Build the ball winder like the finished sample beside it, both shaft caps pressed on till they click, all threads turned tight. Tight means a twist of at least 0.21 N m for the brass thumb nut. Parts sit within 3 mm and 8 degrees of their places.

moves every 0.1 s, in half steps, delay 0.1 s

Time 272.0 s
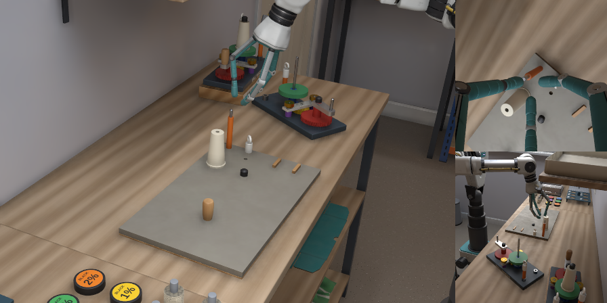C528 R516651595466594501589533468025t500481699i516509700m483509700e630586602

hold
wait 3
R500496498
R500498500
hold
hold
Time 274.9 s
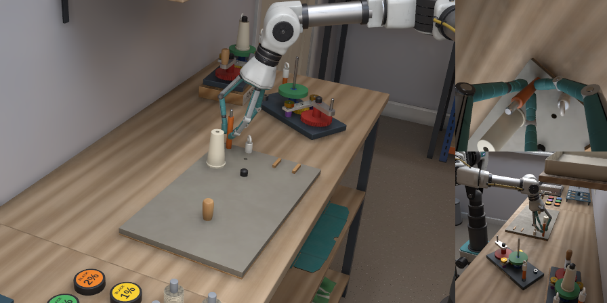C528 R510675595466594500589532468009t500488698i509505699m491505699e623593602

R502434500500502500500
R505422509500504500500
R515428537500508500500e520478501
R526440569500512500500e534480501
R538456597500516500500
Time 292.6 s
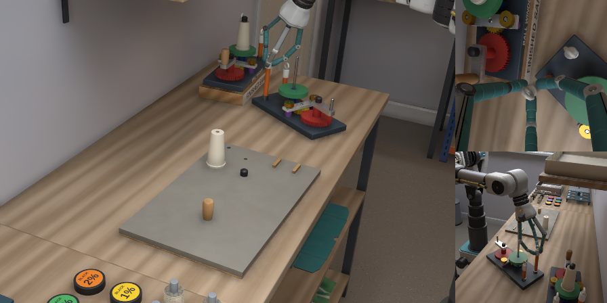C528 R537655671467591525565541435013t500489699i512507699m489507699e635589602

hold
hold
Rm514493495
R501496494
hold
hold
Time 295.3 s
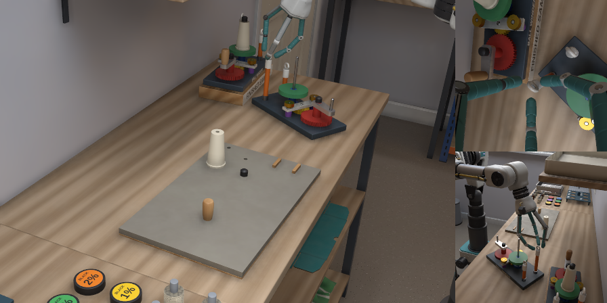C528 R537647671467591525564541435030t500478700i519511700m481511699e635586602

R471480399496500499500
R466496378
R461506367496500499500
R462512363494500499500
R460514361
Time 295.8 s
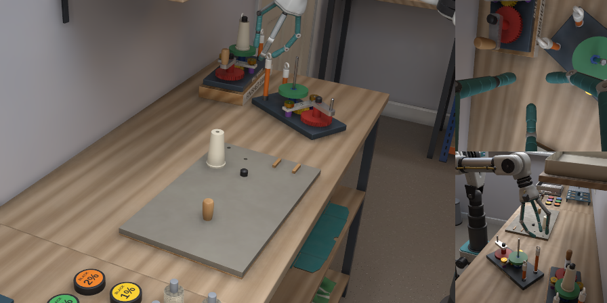C528 R531643652467592523565540435048t500469700i526515700m474516699e637585602

R460518361494498499500
R460518361494498499500
R460520362
R460520362494500499500
R460520361
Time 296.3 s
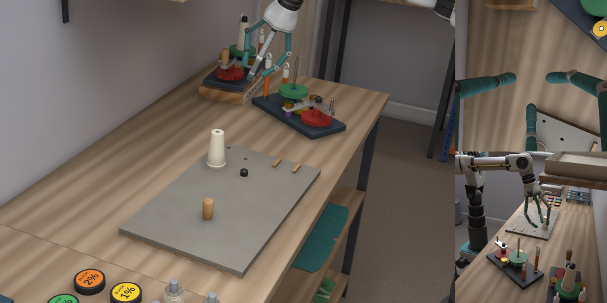C528 R523647625468592520565537434048t500469700i526515700m474516699e635585602

R460522362494498499500
R460522362494498499500
R460522362e440474495
R460520362494498499500e436468492
R461518367
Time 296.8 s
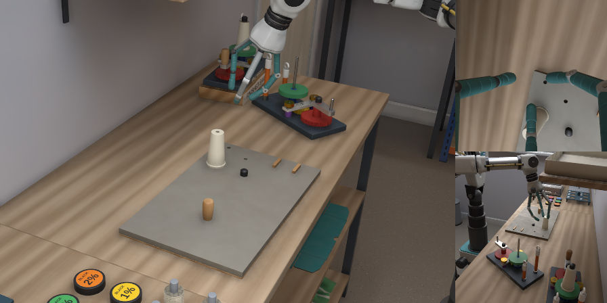C528 R514652598468593517566535433048t500469700i526515700m474516699e625585602

R465518373494500499500
R469516394
R478512418
R488506448
hold
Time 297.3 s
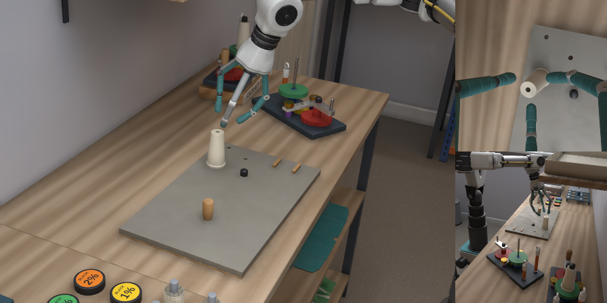C528 R507655576469594515566533432048t500469700i526515700m474516699e611581599

hold
hold
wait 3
R500500498
hold
hold
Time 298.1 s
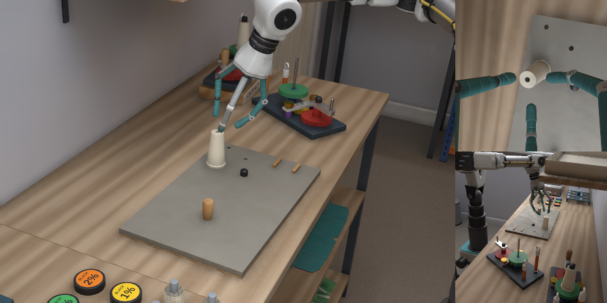C528 R506656572469594514566532432048t500469700i526515700m474516699e609581599

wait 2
R494504501
R485516506
R481536507
R481556507
R487568504
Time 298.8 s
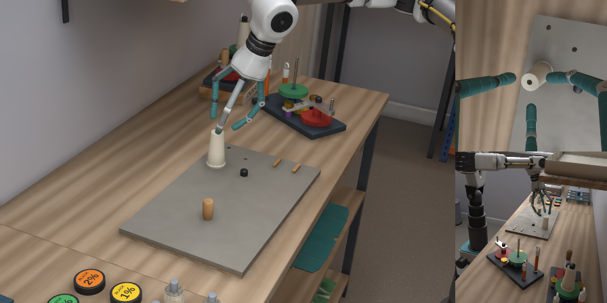C528 R504659573469594514566532432048t500469700i526515700m474516699e608582599

R492572501t500504500i497499500m502499500e492528501
R498562500t500506500i495497500m507496500e496524501
R500548498t500506500m504498500e500516502
R501528496t500506500i496497500m504498500
R501512496t500502500i498499500m501499500
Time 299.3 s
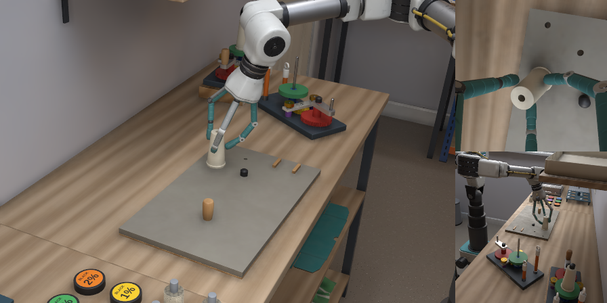C528 R503672574469594514566532432037t500475700i522513700m478513699e605587598

Rt500506498i493496498m507495498
Rt500510496i487493496m513492496
Rt500513496i484491495m516491495
Rm516492495
R505490505
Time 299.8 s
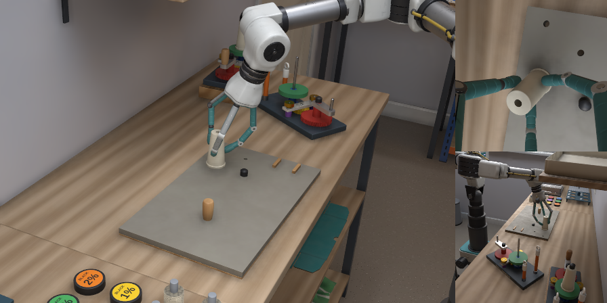C528 R503674573469594514566532432033t500478699i520511699m480512699e605587598

R511476518
R526458540t500511497
R543440565
R558430588
R565428603
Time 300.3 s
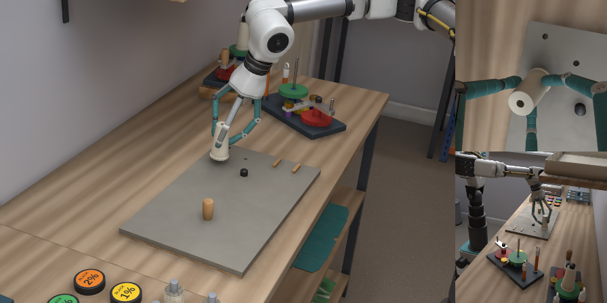C528 R506669579469594514566532432032t500479699i520511699m480512699e611586600

R570430610e603494512
R572434612e598496505
R572434612
R574434614
R574438614
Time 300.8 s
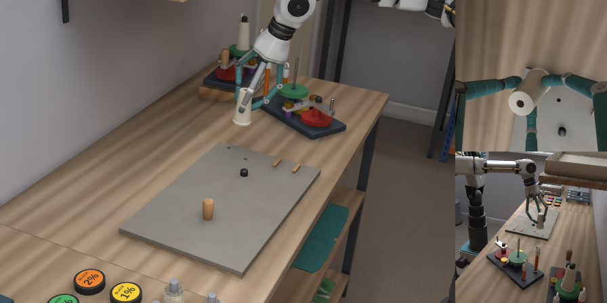C528 R519655601468594514566532432032t500479699i520511699m480512699e630585602

R573438616
R574438614
R574436614
R574436614
R574438614
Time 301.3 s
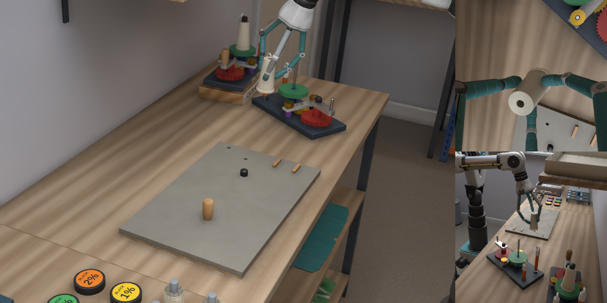C528 R534644624468594514566532432032t500479699i520511699m480512699e644586601

R574438614
R574438614
R570440610
R566444601
R553460579
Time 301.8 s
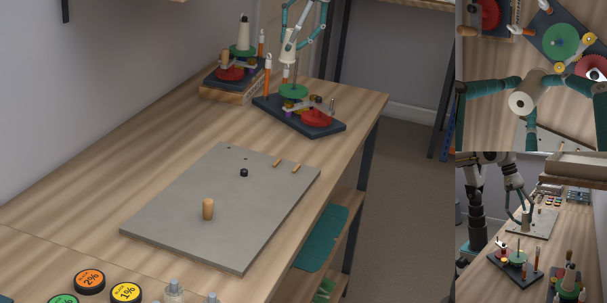C528 R548632648468594514566532432032t500479699i520511699m480512699e649586600

R536482554
R522508530
R510532512
R504536503
R503526496
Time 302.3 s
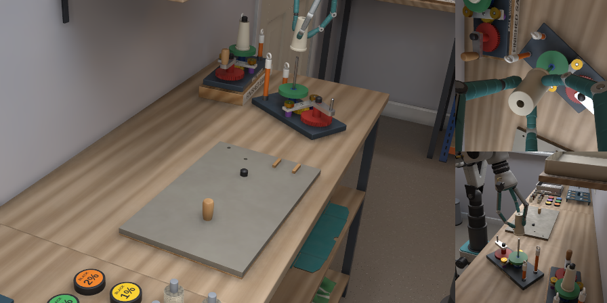C528 R556630660468594514566532432032t500479699i520511699m480512699e650585600

hold
R501502494
hold
hold
hold
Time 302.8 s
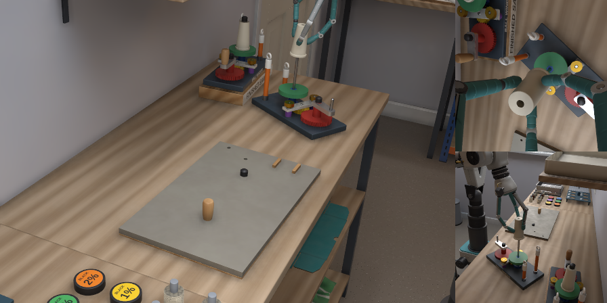C528 R556633660469594514566532432032t500479699i520511699m480512699e651586600

R496498497499500496500t500510498i484492495m516491495
R494502499495500493500
R494506499
R496508497t500508498i487493496m514493496
R501508496t500506498i489494496m512494496
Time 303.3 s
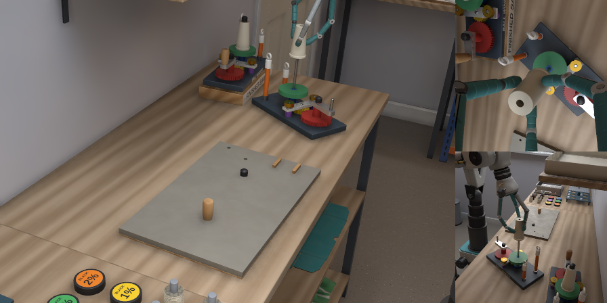C528 R555634660471595513567530432032t500479699i520512699m480512699e648586601

R501506496
R501506496
R501506496m511494497
hold
R501500496
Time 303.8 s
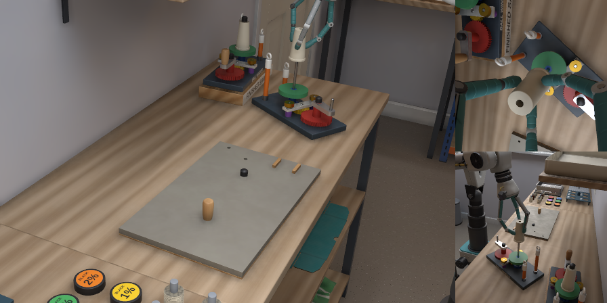C528 R555636660472595512567528431032t500478699i520511699m480512699e648586601

hold
hold
hold
R501510496
R501528496
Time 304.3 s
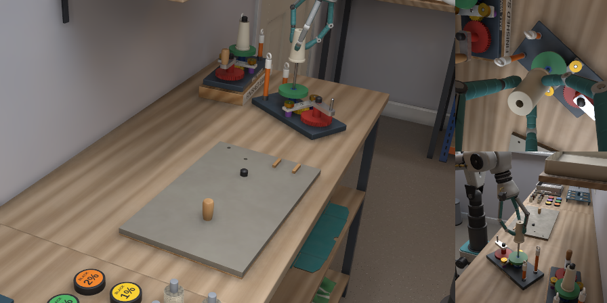C528 R555637660471595512567529431032t500478699i520511699m480512699e648586601

R503552496
R501572496
R500582498
R500584498
R501572496
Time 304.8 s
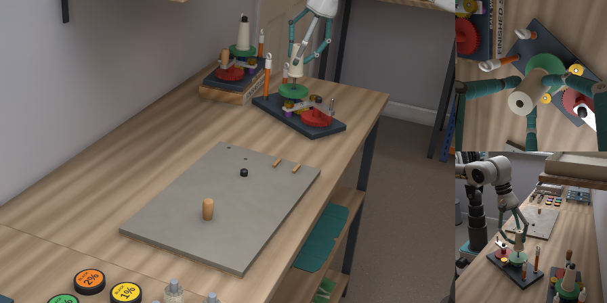C528 R555650660472595512567528431032t500478699i520512699m480512699e649589601

R501554496t500506499m512494496
R501532496
hold
hold
hold
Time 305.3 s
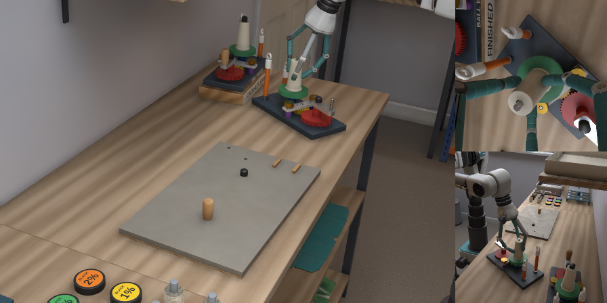C528 R555659660471595512567529431032t500478699i520511699m480512699e650592600

Rt500505499i491496498m509495498
R501496496t500502499i497499499m503498499
Rt500499500i501500500m499500500
R501492496t500499500i501501500m499501500
R501474496t500498500i501501500m499501500
R501450496t500498500i502501500m498501500
R501416496t500497500i503501500m497501500
R501394496t500496500i502501500m498501500
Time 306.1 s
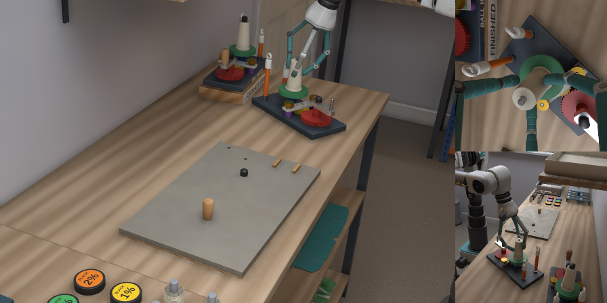C528 R555655660471595512567529431039t500475699i523513699m478514699e650591600

R497394491500498498500i501501500
R495414479t500503500i498499500m501498500
R483450451501496496500i496498500m503497500
R474484419501494496500t500504500
R462510391499490494500t500504500i496498500m503498500e502498500
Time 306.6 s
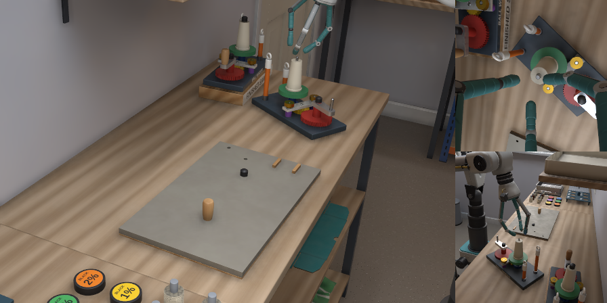C528 R554639658472595512568528432038t500475699i523513699m477513699e648588601

R456526376499488492500t500501500i499500500m500501500e496500501
R451536369499488492500t500504499i494497499m506497499e487498504
R452542365499488492500t500501500i499499500m501500500
R452544365499488494500t500502500i498499500m502499500
R452544365499488494500t500506499i493496498m506496498
